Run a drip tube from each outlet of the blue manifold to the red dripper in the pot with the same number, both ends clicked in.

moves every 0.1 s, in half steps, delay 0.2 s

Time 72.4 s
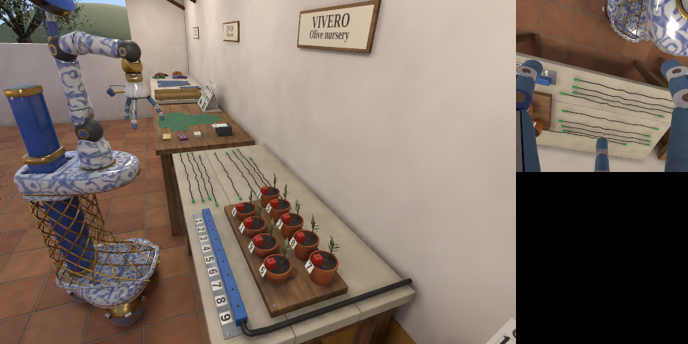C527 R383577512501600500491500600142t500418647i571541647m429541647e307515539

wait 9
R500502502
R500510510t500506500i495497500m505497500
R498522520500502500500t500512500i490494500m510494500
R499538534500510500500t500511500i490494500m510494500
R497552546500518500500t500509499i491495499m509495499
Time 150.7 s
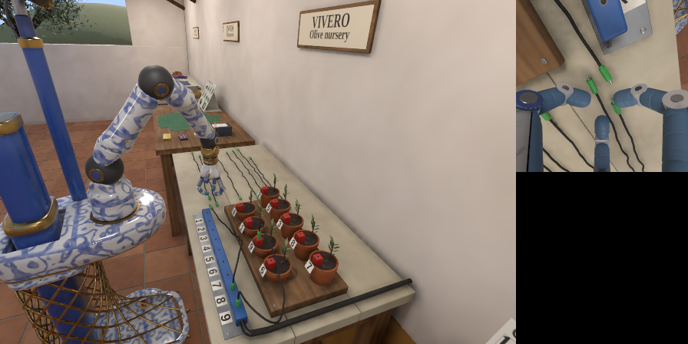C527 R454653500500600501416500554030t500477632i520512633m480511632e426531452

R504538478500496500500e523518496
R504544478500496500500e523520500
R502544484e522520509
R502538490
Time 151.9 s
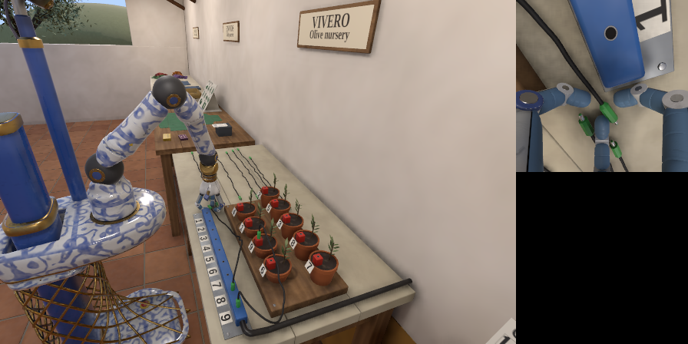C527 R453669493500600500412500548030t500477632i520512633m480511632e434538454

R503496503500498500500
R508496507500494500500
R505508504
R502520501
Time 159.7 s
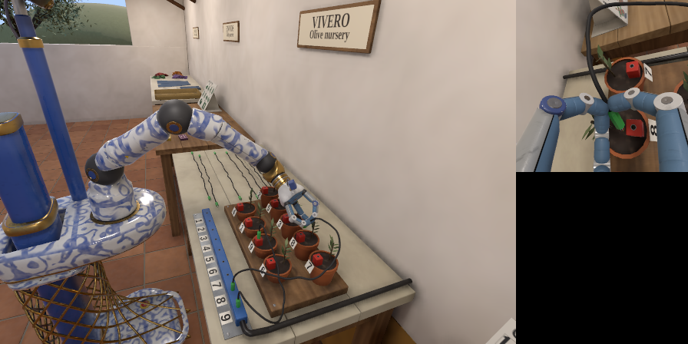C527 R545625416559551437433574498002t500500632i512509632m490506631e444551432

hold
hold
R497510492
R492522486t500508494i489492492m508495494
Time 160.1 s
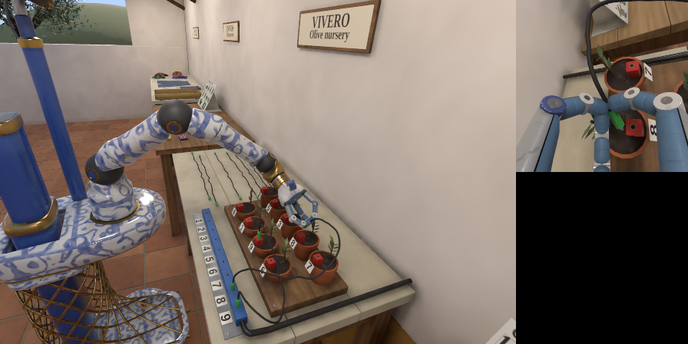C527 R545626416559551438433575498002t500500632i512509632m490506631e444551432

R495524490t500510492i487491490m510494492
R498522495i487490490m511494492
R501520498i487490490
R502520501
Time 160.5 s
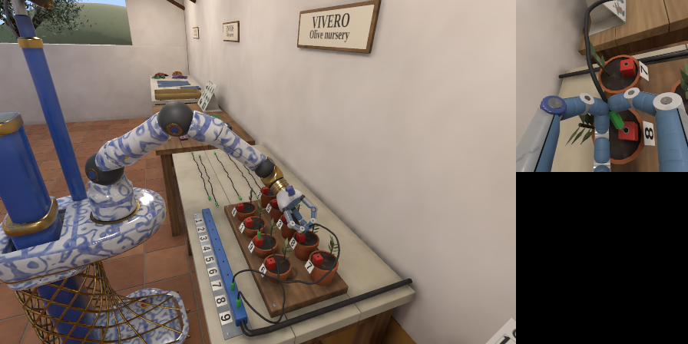C527 R544630414559551437433575498002t500500632i512509632m490505631e445552431

R498520506t500512490i484489487m513493489
R495512507t500514488i482487484m516491487
R491502507t500515487i480487483m517491485
R490498509i480486482m518490484
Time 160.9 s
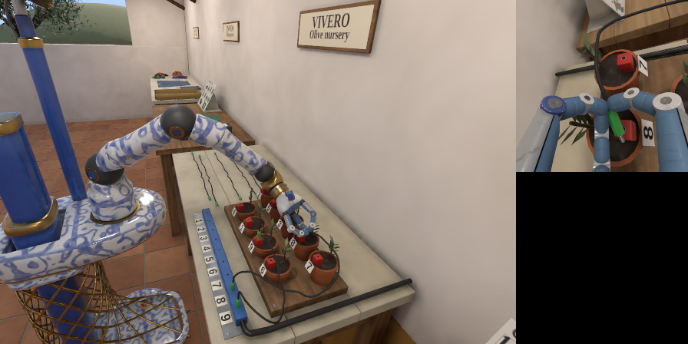C527 R544634414559551438433574498001t500500632i512509632m490505631e446554432

R488498510t500517484i478485479m520489481
R485498511t500518483i477484477m521488479e494494498
R487498512
R489502511i476484477
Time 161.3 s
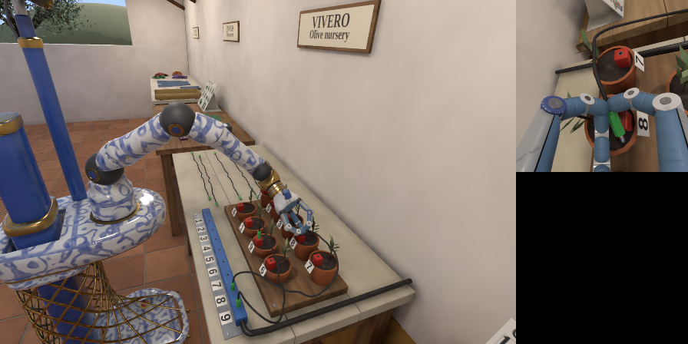C527 R541633417559551438433574498002t500501632i511509632m491505631e445553432

R493512508
R494518504t500515487i480485482m518490484
R496514499t500514488i481486483m517490485
R496506494
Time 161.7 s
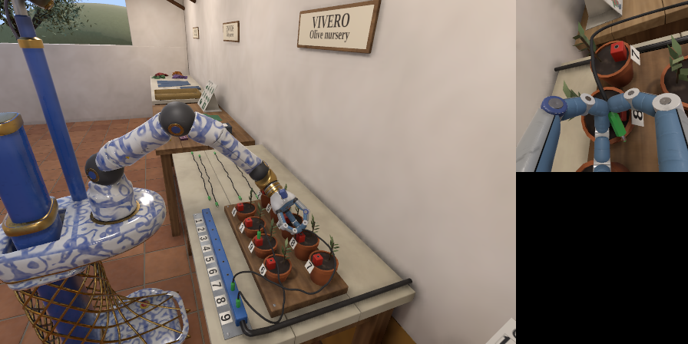C527 R539636419559551438433574498002t500501632i511509632m491505631e445553433

R501504492t500516485i478485480m519489482
R507504492t500518483i476484477m521488479
R507504494t500519481i474482474m523487476
R503504497
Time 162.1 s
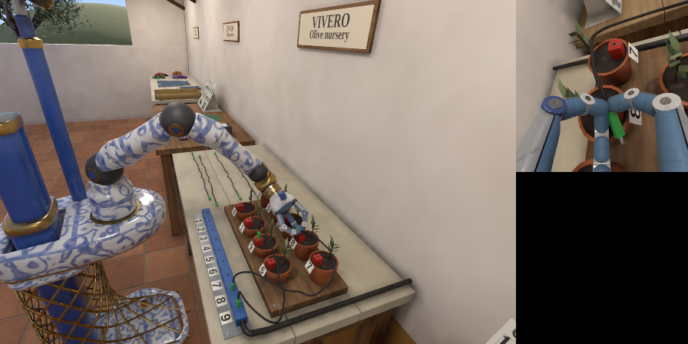C527 R539636418559551438433574498002t500501631i511509632m491505631e445553433

hold
R501504496
hold
hold
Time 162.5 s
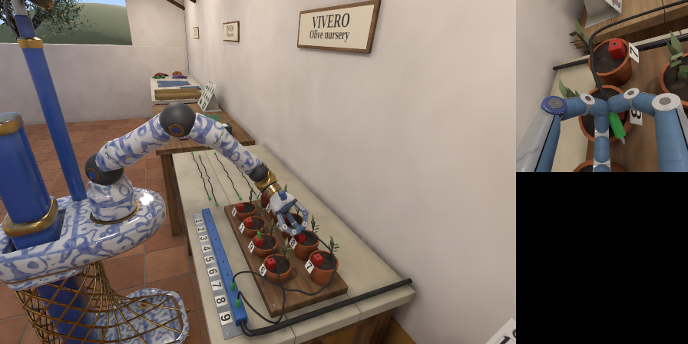C527 R539636418559551438433574498001t500501631i511509632m491505631e445553433

hold
R504488495t500517484i477484478m520489480
R505474493t500515486i479485481m518490482
R505478493t500513489i482486485m516491486
R507492494t500510492i486489489m512494490
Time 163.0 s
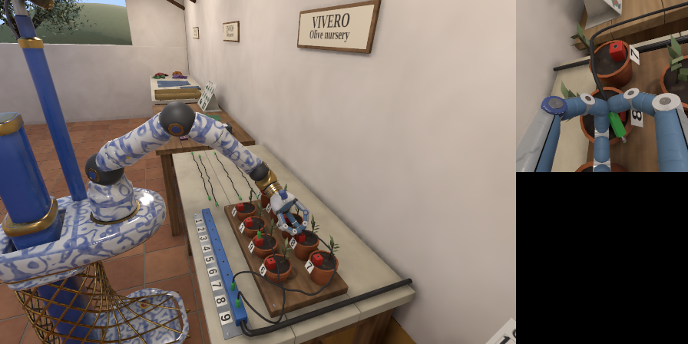C527 R540633417559551437433574498001t500501632i511509632m491505631e444552433

R507502492t500509493i487490491m510494492
R507504492i488490491m510495492
R507502494t500509493
R506500496i488491491m510495492
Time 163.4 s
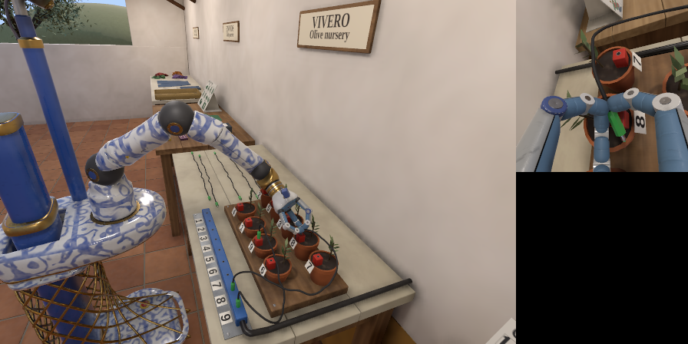C527 R541633416559551438433574498001t500500632i511509632m490505631e445552432

R501490496
R501480498t500508493m509495493
R509472499e494494493
R516470498
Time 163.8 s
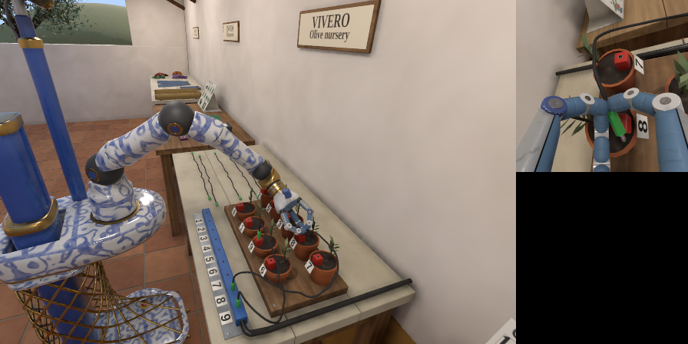C527 R542631415559551438433574498001t500500632i511509632m490505631e444551432

R519476496
R516484498
R509494499
R503498499
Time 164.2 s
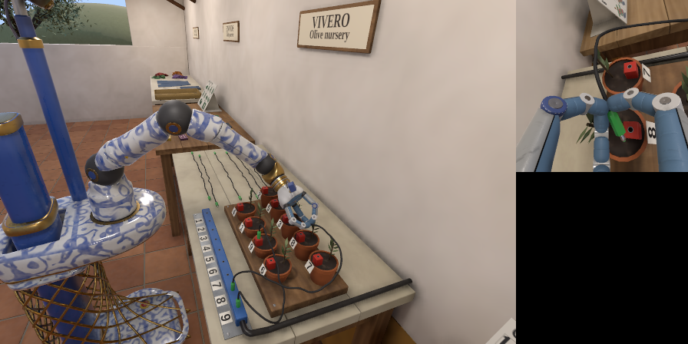C527 R546626415559551437433574498001t500500632i511509632m490505631e444551431

hold
R500498500
hold
hold
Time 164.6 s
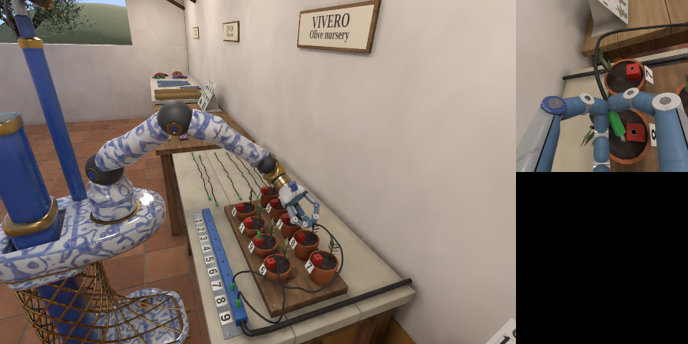C527 R546625414559551438433574498001t500500632i511509632m490505631e444552431

hold
R501500503
hold
hold
hold
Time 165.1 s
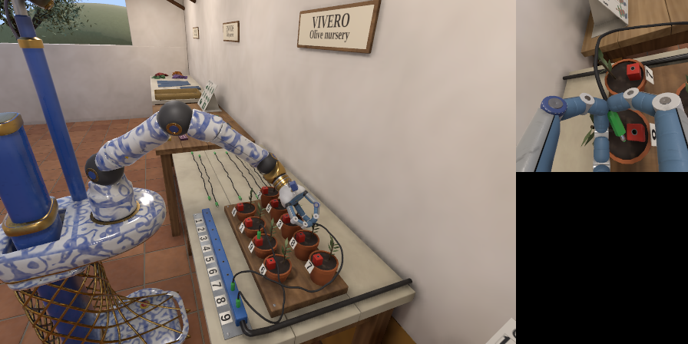C527 R546625415559551438433574498001t500500632i511509632m490505631e444552432

hold
R499504497479500481500
R499508497460500464500
R501506503472498472500t500509492i487490490m511495491
R501502503489498489500t500511491i486490488m512494490
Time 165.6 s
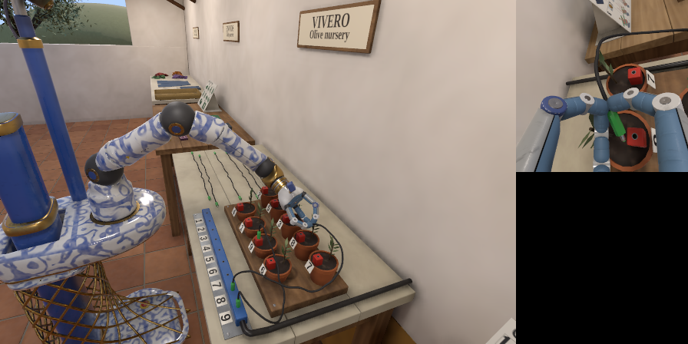C527 R546626414564534431443581487001t500500632i511509632m490505631e447555436

Rt500509492i487490490m510494491e504508495
Rt500506495i492493494m506497495
Rm506497496
Rt500507494i490492493m507496494
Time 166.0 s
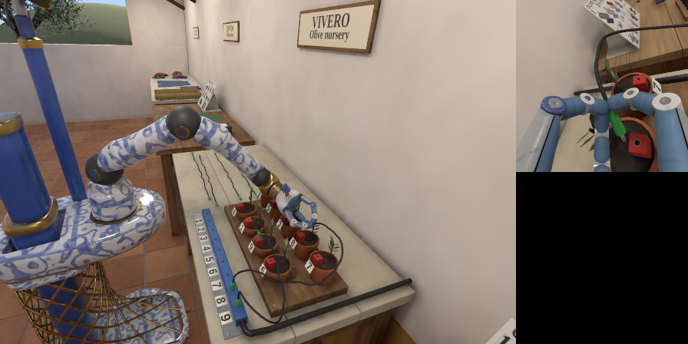C527 R546626414566527430447583483001t500500632i512509632m490505631e448556436

Rt500506495i491493494m506497495
Rt500507494i490492493m507496494
Rt500509493i488491491m509495493
Rt500510492i487490490m511494492
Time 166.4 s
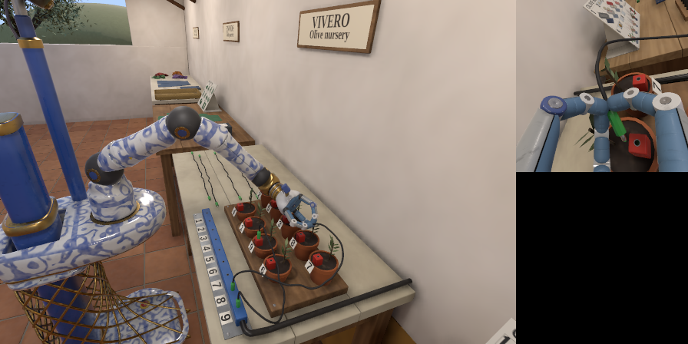C527 R546626414566527430447583483001t500500633i512509633m490505631e448556436

Rt500511491i485490488m512494490
Rt500512490i484489487m513493489
hold
R497506497t500510492i486489489m511493491
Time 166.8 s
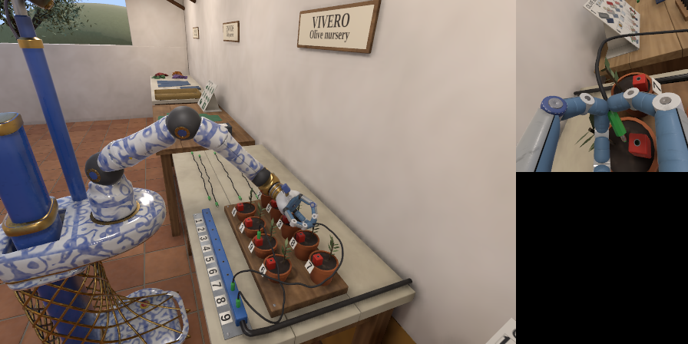C527 R546626414566527430447583483001t500500632i511509632m491505631e448556436

R491516490i487490490m511494491
R492520488i486489489
R497520492t500512489i483488486m514492488
R501520498t500514487i481486483m517491485
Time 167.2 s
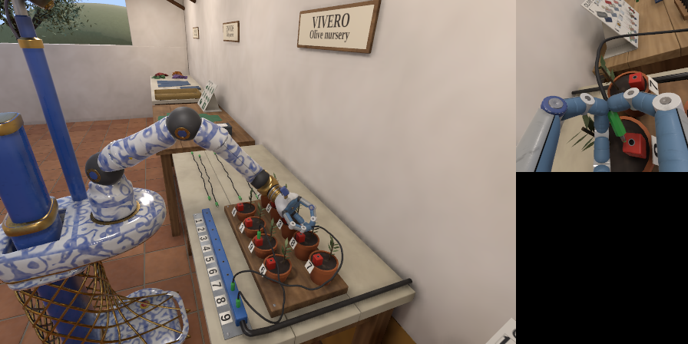C527 R545629413566527430447583483002t500500632i512509632m490505631e448557436

R502518501i480486482m517490484
R501514503
R498512506t500516485i478485480m519489482
R493508508t500518483i476484477m521488479
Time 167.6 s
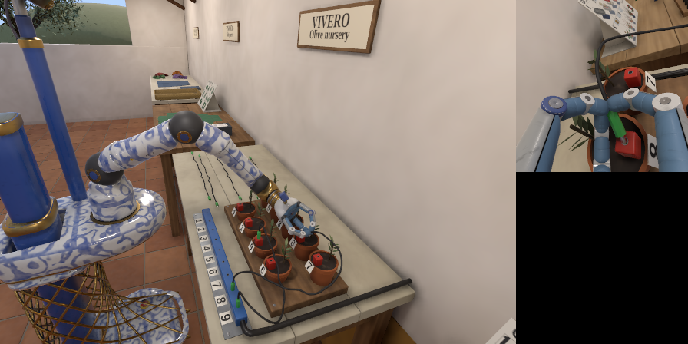C527 R545632412566527430447583483001t500500632i511509632m491505631e450560436

R489504511502500501500t500520480i474483473m523487475
R487502517505500504500i474483472
R484502520508500507500m524487474
R483506521512500513500
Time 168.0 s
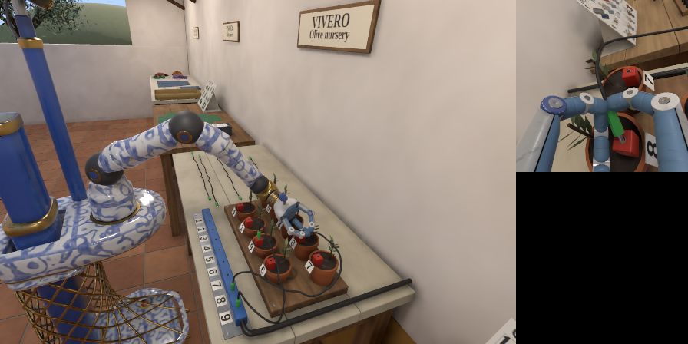C527 R544632413565529430446583484000t500500633i511508633m491504632e449558436

R483508523519500518500t500521479
R482512525522500521500i473484471
R481516527522500521500e487484484
R484526526516500515500
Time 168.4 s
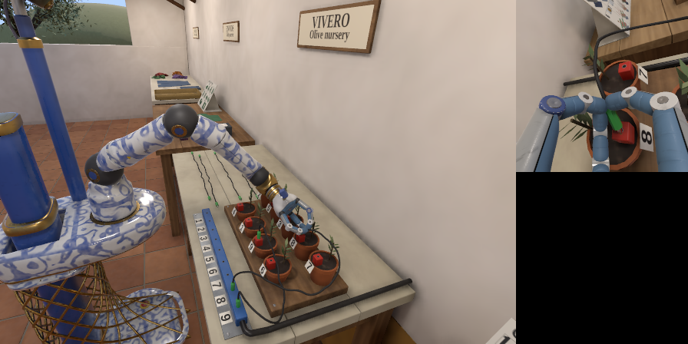C527 R542631415562543434438578493000t500498633i512506633m491502632e446553434

R487540523i473488472
R490546515
R491544507
R494542504
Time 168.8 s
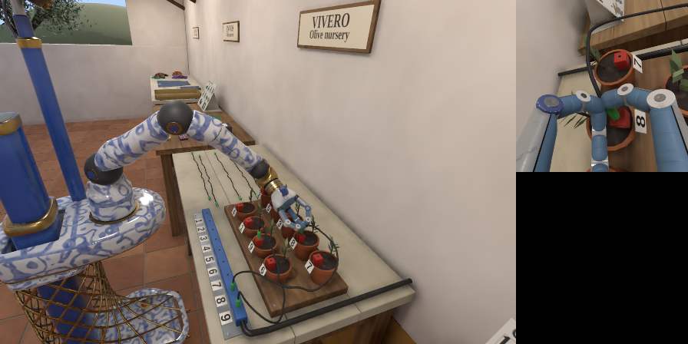C527 R540631417560549436435576497002t500495633i513500632m491500632e445552433

R500540506
hold
R495538513
R492536516
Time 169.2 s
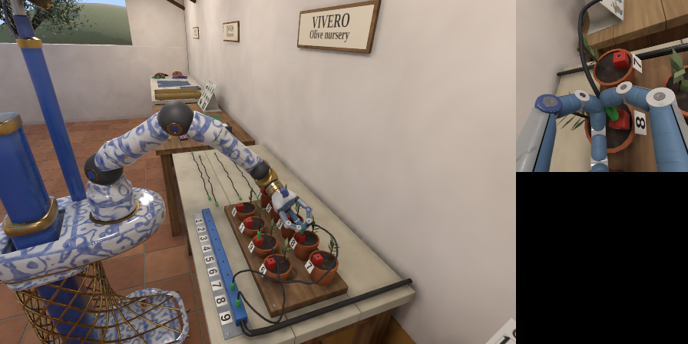C527 R541632416559550437434575498003t500495633i514498632m491500632e445552432

hold
hold
hold
hold
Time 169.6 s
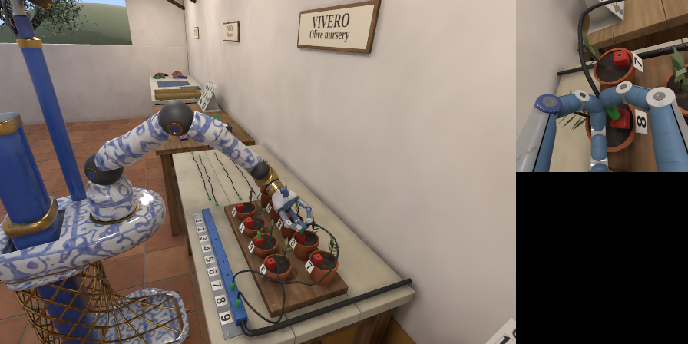C527 R541632417559550437434575498003t500495633i514498632m491500632e445552433

R488514510
R485494511
R491494507501500503500i471493474
R495502502
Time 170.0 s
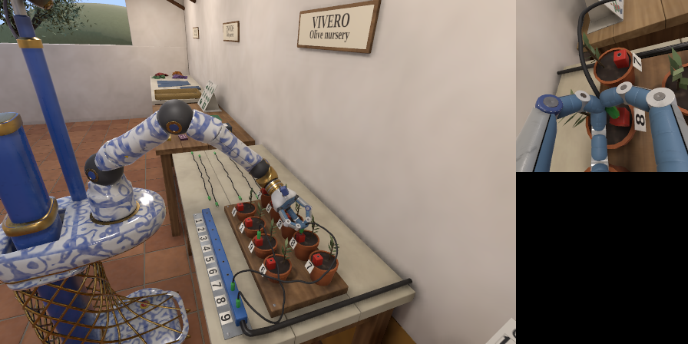C527 R540630418559551437434575498000t500497633i512500632m491502632e443550433

R497514501
R497524503
R497530503
R497536503
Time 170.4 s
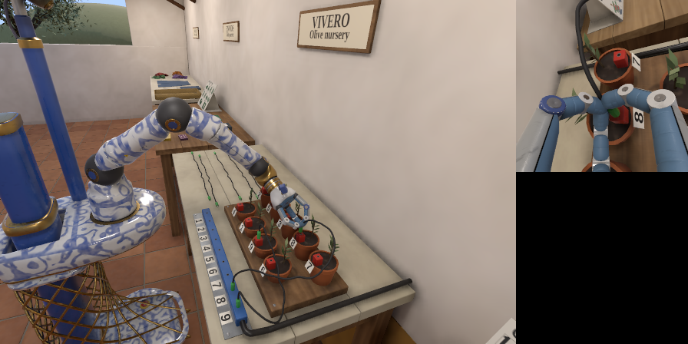C527 R539630418559550437434575498000t500498633i512501632m492503632e443550433

R497540503e512518492
R496544505
R499544504
R500542504
